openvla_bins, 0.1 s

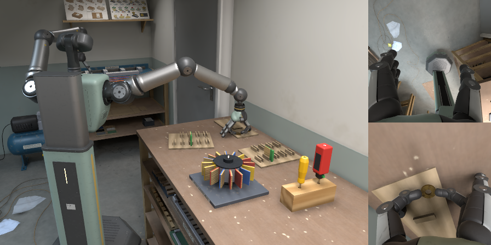R 311 68 1722, 0 94 35, -100 3 -8, 24, tips 0 -24 129, 23 92 138, 0 18 130, -23 92 138. L -721 -344 2083, 1 93 36, 99 3 -11, 126, tips 0 76 145, 23 -74 147, 0 -74 147, -23 -74 147. Base. Camera 678, -1 -94 -35

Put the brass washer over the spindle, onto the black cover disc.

128 126 127 128 128 128 18 128 128 128 128 128 128 128 128 128 128 128 128 128 128 128 128 128 128 255 128 128 128 128 128 128 128 128 128 128 128 128 128 128 128
